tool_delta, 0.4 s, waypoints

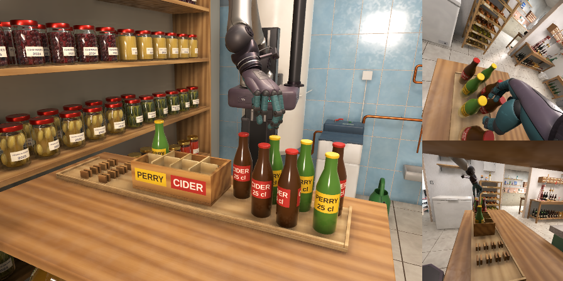R 143 178 774, 0 100 0, 48 0 -88, 41, tips 15 19 124, 24 75 126, 6 74 126, -10 40 66, -22 39 60. Camera 410, 0 28 96, 100 0 0

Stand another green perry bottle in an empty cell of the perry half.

R515522519500500500499t500499500i500500500m500501500r500500500l500500500
